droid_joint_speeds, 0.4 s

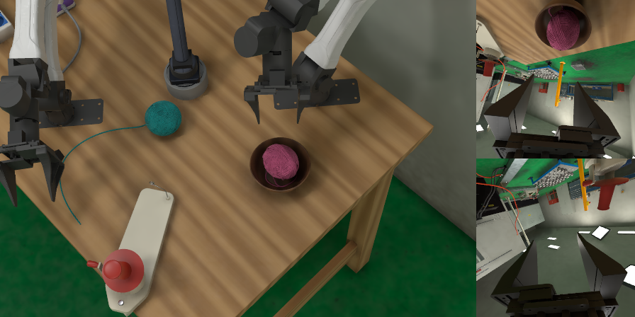R joints -4 -55 166 -11 84 4, 346 -298 142, 99 4 -17, -3 100 8, 75. L joints 52 -43 126 62 121 37, 223 201 175, 71 -5 -71, 8 100 0, 75. Camera 991 153 1442, -47 -3 -88, 6 100 -6

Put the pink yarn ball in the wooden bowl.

done
